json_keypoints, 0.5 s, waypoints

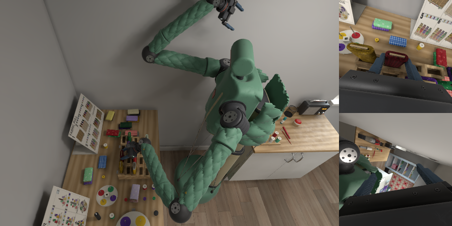R 113 -288 966, -82 -23 -52, -30 -60 74, 110. L 736 267 151, 74 11 -67, 15 -99 0, 55. Base. Camera 485 950 1462, -3 -65 -76, -99 -7 10
{"right": {"points": [211.7, -261.3, 1028.1, 132.4, -249.3, 917.6, 93.2, -327.5, 1013.8]}, "left": {"points": [647.9, 254.1, 231.3, 742.0, 230.5, 151.4, 730.7, 304.4, 151.3]}, "base": [0.0, 0.0, 0.000]}

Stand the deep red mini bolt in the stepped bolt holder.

{"right": {"points": [212.6, -261.6, 1028.0, 133.4, -249.6, 917.5, 94.1, -327.8, 1013.6]}, "left": {"points": [648.4, 254.3, 231.1, 743.5, 223.3, 151.1, 729.6, 312.0, 150.5]}, "base": [0.0, -0.5, 0.000]}
